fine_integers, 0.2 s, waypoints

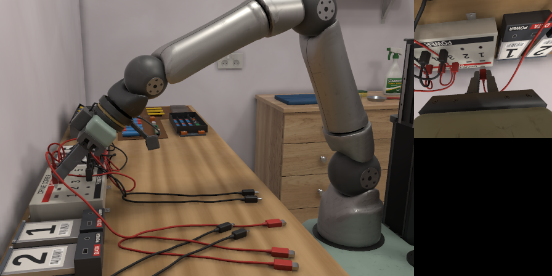R 666 113 88, 69 2 -73, -3 100 0, 15. Camera 538 867 335, -17 -95 -25, -99 17 0
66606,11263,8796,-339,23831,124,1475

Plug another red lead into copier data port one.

66704,11337,7880,-332,23609,103,0
